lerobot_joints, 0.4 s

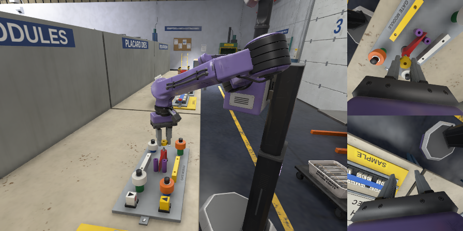R joints 110 61 74 114 -47 -106 21, 459 -240 1032, 0 0 -100, -90 43 0, 50. L joints 60 133 100 134 75 79 128, 232 495 960, 1 -1 -100, 52 85 0, 29. Torso joints 786. Base. Camera -171 977 1307, 56 -75 -35, -80 -60 2
{"right_j1.pos": 109.9, "right_j2.pos": 60.7, "right_j3.pos": 74.0, "right_j4.pos": 114.0, "right_j5.pos": -47.0, "right_j6.pos": -106.0, "right_j7.pos": 21.1, "right_grip.pos": 53, "left_j1.pos": 59.6, "left_j2.pos": 133.0, "left_j3.pos": 100.4, "left_j4.pos": 134.4, "left_j5.pos": 74.5, "left_j6.pos": 78.5, "left_j7.pos": 127.9, "left_grip.pos": 30, "t1.pos": 786.0, "forward.pos": 0.0, "left.pos": 0.0, "turn_left.pos": 0.0}

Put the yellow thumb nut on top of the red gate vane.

{"right_j1.pos": 109.9, "right_j2.pos": 60.7, "right_j3.pos": 74.0, "right_j4.pos": 114.1, "right_j5.pos": -47.0, "right_j6.pos": -106.0, "right_j7.pos": 21.1, "right_grip.pos": 53, "left_j1.pos": 59.5, "left_j2.pos": 133.1, "left_j3.pos": 99.8, "left_j4.pos": 134.3, "left_j5.pos": 74.2, "left_j6.pos": 78.1, "left_j7.pos": 127.8, "left_grip.pos": 0, "t1.pos": 786.0, "forward.pos": 0.0, "left.pos": 0.0, "turn_left.pos": 0.0}
